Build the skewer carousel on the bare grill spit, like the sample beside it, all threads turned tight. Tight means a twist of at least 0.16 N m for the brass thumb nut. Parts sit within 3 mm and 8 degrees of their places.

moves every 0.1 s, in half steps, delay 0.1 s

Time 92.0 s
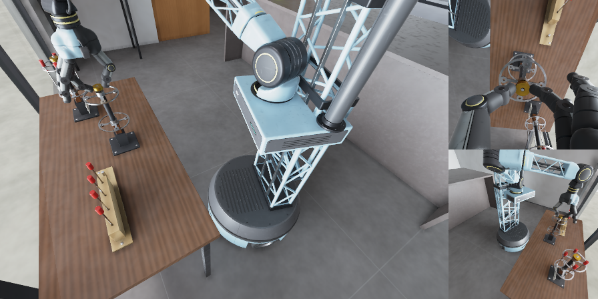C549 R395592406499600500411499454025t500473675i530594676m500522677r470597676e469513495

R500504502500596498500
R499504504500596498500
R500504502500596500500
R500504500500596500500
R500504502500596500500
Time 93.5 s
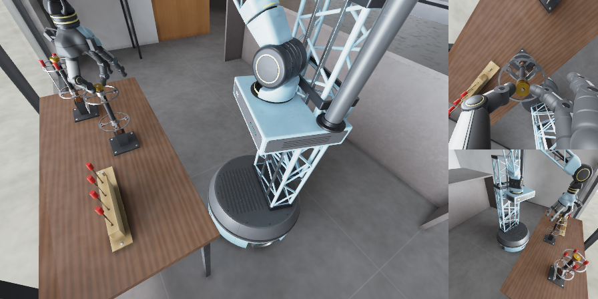C549 R396592407501600500550499587025t500473675i530594676m500522677r470597676e483478466

R502504500500604500500
R502504500502604500500
R502504500502604500500
R500504500500604500500
R500504500500604500500
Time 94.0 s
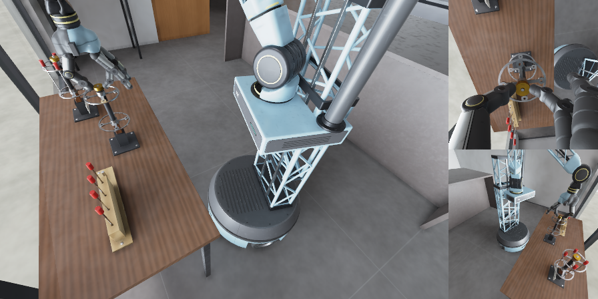C549 R396592407501600500599499515025t500474675i530594676m500522677r470597676e487470454

R500504500500604500500
R500504500502604498500
R502504500500602498500
R500504500500600500500
R500504500502600500500
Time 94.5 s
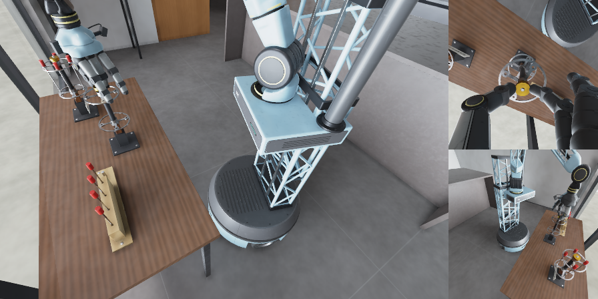C549 R396592406501600498573498432025t500474675i530594676m500522677r470597676e489466443

R500504500502600500500
R498504500500598500500
R500504500500594500500e503494478
R500504500500590500500e500498490
R500504500502590500500e499500496
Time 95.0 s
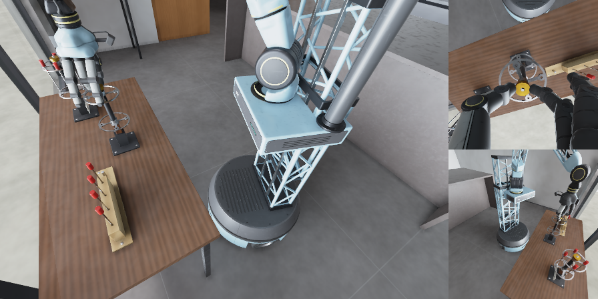C549 R396592406499600499498499400025t500474675i530594676m500522677r470597676e490464436

R500504502502590500500m500462481e499500496
R498504500500590500500e497500495
R498504500500588500500e497500497
R500504502500588500500e497502497
R500504502500582500500e498502498
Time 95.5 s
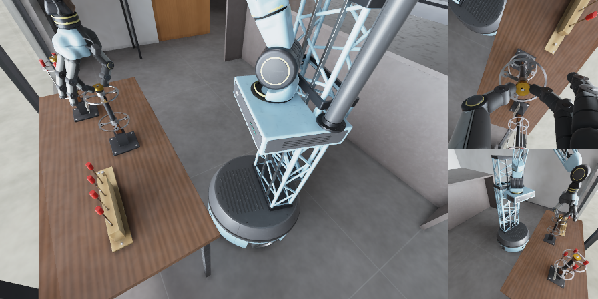C549 R395592406499600499434499425025t500473675i530594676m500522677r470597676e491463435

R499504504500556500500
hold
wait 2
Rt500515495m500476490
R500504500t500503499m500495499
Rt500499500m500500501
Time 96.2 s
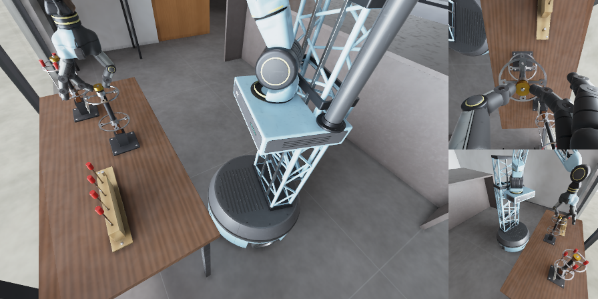C549 R395592406498600500410499456028t500472675i530594676m500523678r470597676e491463434

Rm500500499
Rt500499500m500500499
Rt500499500m500500499
Rt500496500m500502500
Rt500496500m500503500
Rt500497500
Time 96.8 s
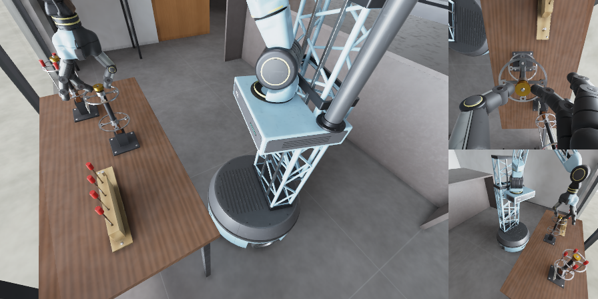C549 R395593407499600500410499456034t500469675i530594676m500526677r470597676e490464434

Rt500500499i500502499m500501500r500502499
R500500500500486500500t500501500i500516492m500502500r500514492
R500500500500452500500t500500501i500520489m500502501r500520487
R500500502500422498500i500517489m500502501r500520486
R500500502500406498500i500511492r500514489
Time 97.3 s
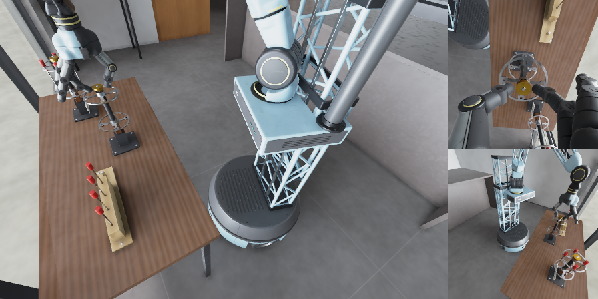C549 R395593407499600500427499432038t500468676i530612667m500529678r470615665e490464437

R500500500498402500500i500511491m500501500r500509493
R502500500498402500500i500509493e492514545
R502500500500402500500i500506495r500503498
R500500500500402500500r500501499
R500500498500400500500
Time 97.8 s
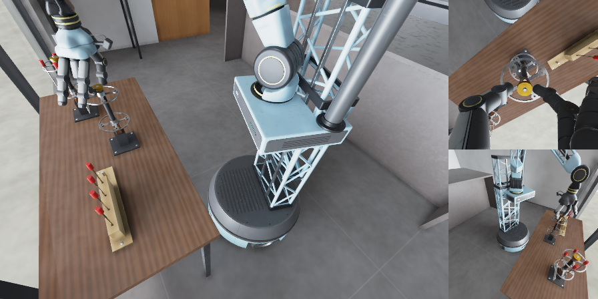C549 R395592407500600499504499400039t500468676i530625657m500530678r470625657e488468447

R500500500500398500500
R500500502500398500500r500503497
R500500502500398500500e486528554
R500500500500398500500
R500500500500398500500r500505496
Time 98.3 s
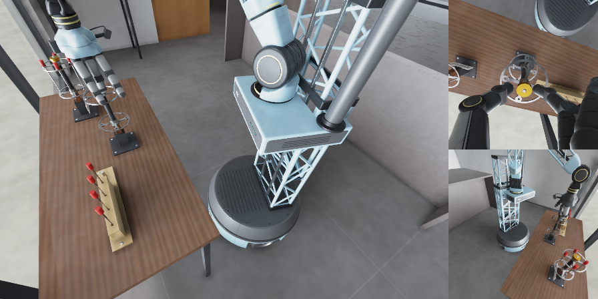C549 R395592407500600500576500435039t500468676i530625657m500530678r470622660e486472457

R500500498500398500500
R500500498500398500500r500502498
R500502500500398500500
R500502500500398500500
R502500500500398500500
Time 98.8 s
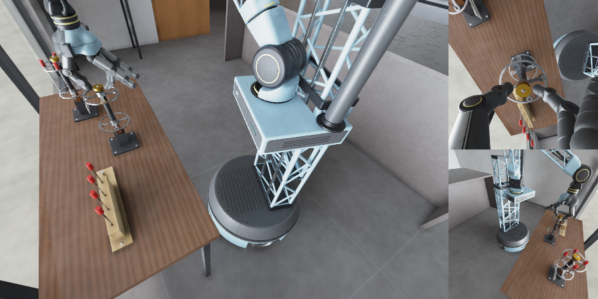C549 R395592407500600500598500519039t500468676i530625657m500530678r470625657e482481470

R500500498498398500500
R500500500498400500500
R500502500500402500500
R500502498500402500500
R500500498500402500500
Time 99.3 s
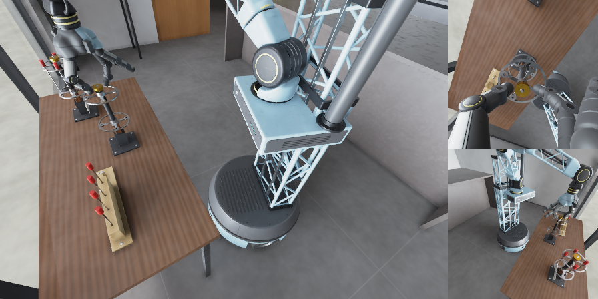C549 R395592407500600500547500588039t500468676i530625657m500530678r470625657e477493482

R500500498498404500500
R500500500500404500500
R500502498500406500500e478558534
R500502500500406500500
R500502500498406500500
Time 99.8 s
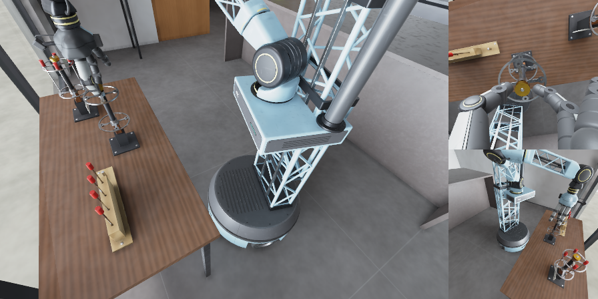C549 R395592407500600500464500593039t500468676i530625657m500530678r470625657e472506491

R500500500500406500500
R500500498500406500500
R500500498500406500500
R500500500500408500500
R500500500500408500500
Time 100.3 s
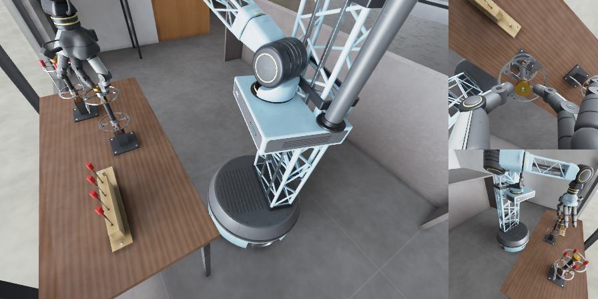C549 R395592407500600500407500536039t500468676i530625657m500530678r470625657e467519497

R502500500500410500500
R500500498500410500500
R500500498500416500500
R500500500500444500500
hold
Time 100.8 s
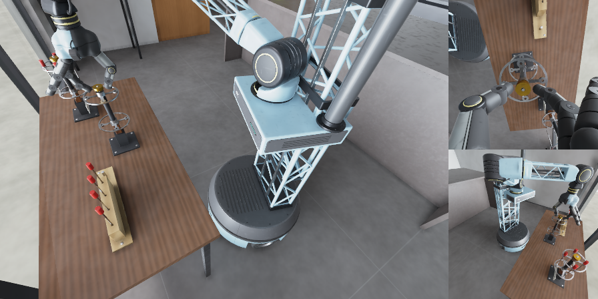C549 R395592407500600500408500461039t500468676i530625657m500530678r470625657e464529500

R500500500
Re496506499
hold
R500500500500500500500
hold
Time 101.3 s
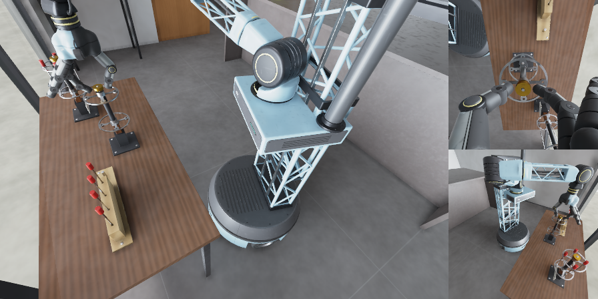C549 R395592407500600500409500458039t500468676i530625657m500530678r470625657e463531500

Rt500504500m500497500
Rt500505500m500495500
Rt500505500m500495500
Rt500505500m500495500
Rt500505500m500495500
Rt500503499m500496499
Rt500507497i500497503m500488495r500495505
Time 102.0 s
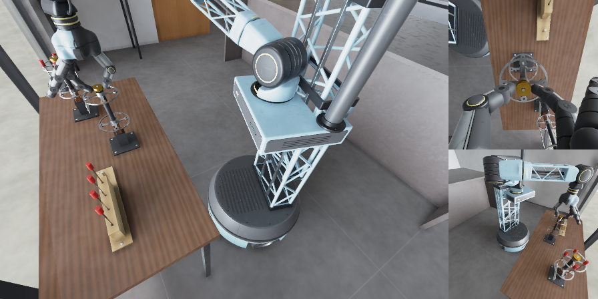C549 R395592407500600500409500458029t500473676i530625657m500525679r470625657e463531500

Rt500512495i500493506m500480492r500493506
R500500500500520500500t500513495i500491508m500480492r500493506
R500498500500554500500t500514496i500492506m500480493r500492506
R502498500500582500500t500513496i500492506r500492506
R502498500500592500500i500494505r500492506
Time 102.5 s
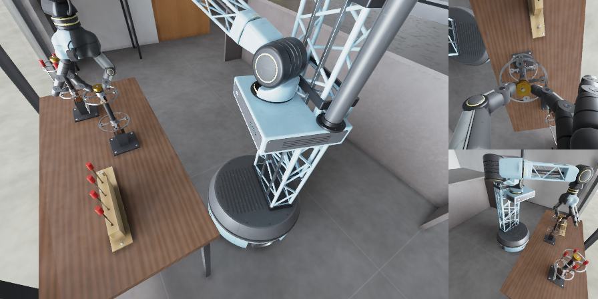C549 R395593407500600500401500488026t500474675i530611668m500524677r470614666e464527499

R500498500500592500500r500492505
R500498500500592500500i500499500r500492505
R500498500500592500500i500498501
R502498502500592500500i500495503r500494503
R500498500500594500500i500494503
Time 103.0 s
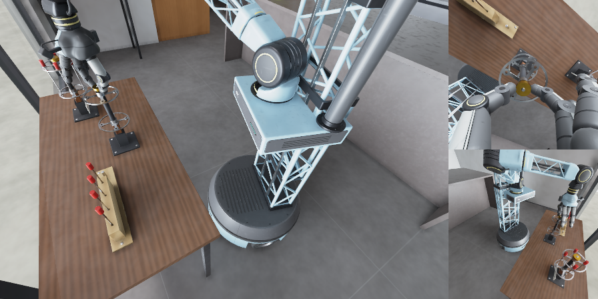C549 R396593407500600500423500564026t500474676i530606671m500524678r470604672e469515495

R500498500500596500500r500495502
R500498500500596500500i500496502r500495502
R500498502500596500500i500495502r500495502e517456477
R500498502500596500500
R500498500500596500500i500496502
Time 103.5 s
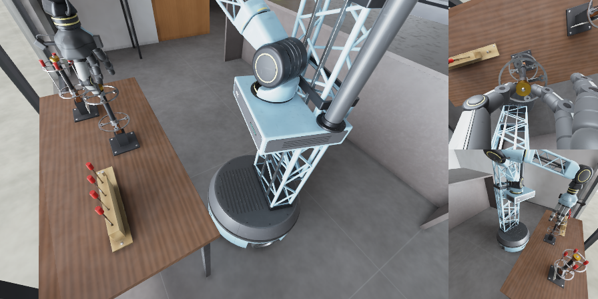C549 R396593407500600500489500599026t500474676i530599675m500524678r470596675e472505491

R500498500500596500500i500497501
R500498500500596500500
R500498500500596500500
R500498500502598500500
R500498502502600500500
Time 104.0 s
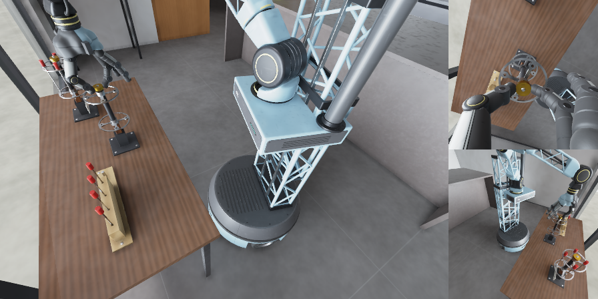C549 R395593407500600500574500568026t500474676i530595676m500524678r470595676e478490480

R500498502500600500500
R502498502500598500500
R502498502500600500500
R500498500500602500500
R500498500500604500500
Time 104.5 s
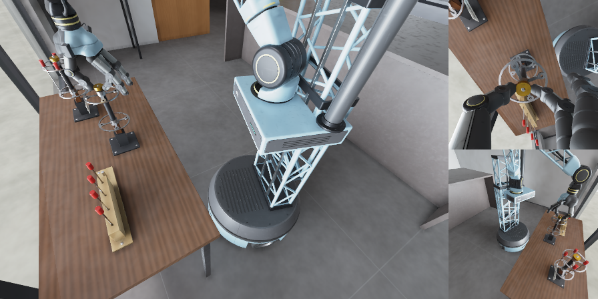C549 R396593407500600500600500495026t500474676i530595676m500524678r470595676e482480470

R500498502502604500500
R500498500502604500500
R500498500500602500500
R502498500500600500500
R502498502500600500500
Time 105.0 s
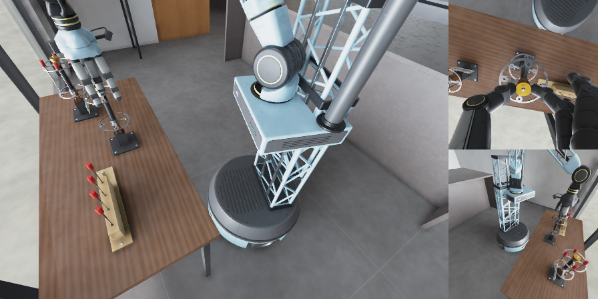C549 R395593407500600500550500413026t500474676i530595676m500524678r470595676e486470453

R500498500500600500500e508482461
R500498500500600500500
R500498502500600500500
R502498500502600498500
R502498500502598498500
